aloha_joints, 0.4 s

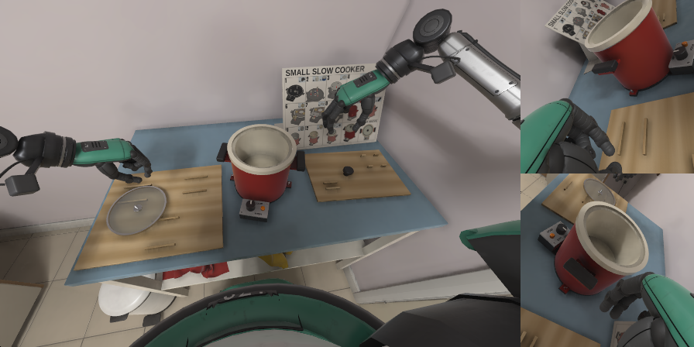R joints 61 68 -43 97 106 -88 -54, 453 -300 223, -1 -8 -100, 18 98 -8, 51, tips 15 14 124, 23 79 125, 6 79 125, -10 40 66, -21 39 59. L joints 9 57 1 117 89 -73 -37, 420 246 152, 7 -13 -99, -49 86 -14, 1, tips 16 -35 122, 16 -59 123, 6 -43 73, -10 -40 65, -21 -39 59. Torso joints 315. Base. Head -9 48. Camera 102 -12 515, 61 -10 -79, -16 -99 1
[0.153, 0.993, 0.016, 2.035, 1.558, -1.280, -0.642, 0.01, 0.016, -0.035, 0.122, 0.016, -0.059, 0.123, 0.006, -0.043, 0.073, -0.010, -0.040, 0.065, -0.021, -0.039, 0.059, 1.061, 1.182, -0.759, 1.685, 1.855, -1.530, -0.937, 0.53, 0.015, 0.014, 0.124, 0.023, 0.079, 0.125, 0.006, 0.079, 0.125, -0.010, 0.040, 0.066, -0.021, 0.039, 0.059, 0.315, 0.000, 0.000, 0.000, -0.158, 0.846]

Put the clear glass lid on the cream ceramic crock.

[0.117, 1.050, 0.030, 1.889, 1.553, -1.330, -0.788, 0.13, 0.015, -0.028, 0.124, 0.015, -0.066, 0.125, 0.006, -0.043, 0.075, -0.010, -0.040, 0.066, -0.021, -0.039, 0.060, 0.996, 1.245, -0.772, 1.454, 1.963, -1.531, -1.233, 0.52, 0.015, 0.014, 0.124, 0.024, 0.079, 0.125, 0.006, 0.079, 0.125, -0.010, 0.040, 0.066, -0.021, 0.039, 0.059, 0.315, 0.000, 0.000, 0.000, -0.157, 0.846]
